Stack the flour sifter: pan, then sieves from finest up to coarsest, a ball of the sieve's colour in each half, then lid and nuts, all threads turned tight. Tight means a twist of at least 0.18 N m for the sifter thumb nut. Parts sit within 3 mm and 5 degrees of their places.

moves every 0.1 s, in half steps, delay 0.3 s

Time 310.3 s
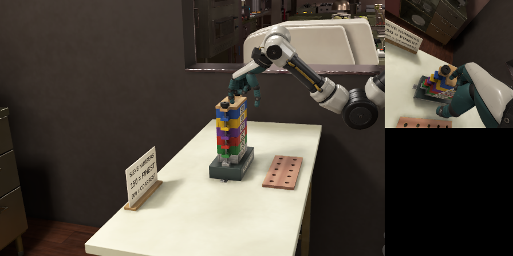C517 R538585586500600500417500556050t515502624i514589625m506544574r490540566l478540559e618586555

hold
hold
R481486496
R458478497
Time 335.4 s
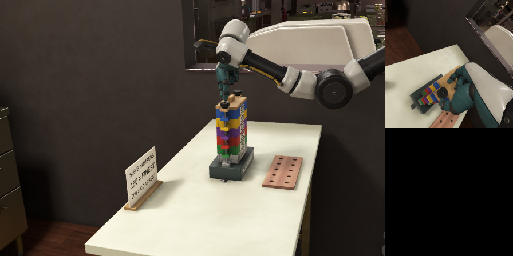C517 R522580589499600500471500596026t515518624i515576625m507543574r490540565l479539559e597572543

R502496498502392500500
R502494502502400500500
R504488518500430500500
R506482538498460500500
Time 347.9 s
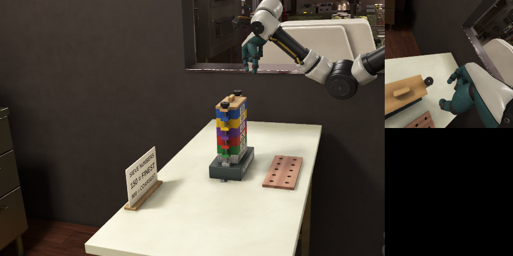C517 R547567623500600500469500595026t515518624i515575626m507544574r490540566l479539559e612569575

done
